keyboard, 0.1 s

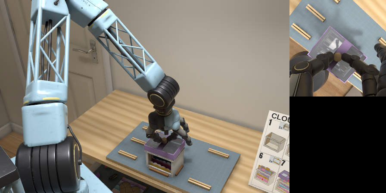R 41 802 983, 1 95 31, 100 -4 8, 16, tips 0 -21 176, 30 94 176, 0 18 178, -30 94 177. Base. Camera 1767, -2 53 85, 100 4 0

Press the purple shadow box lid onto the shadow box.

> f2 j1 x16
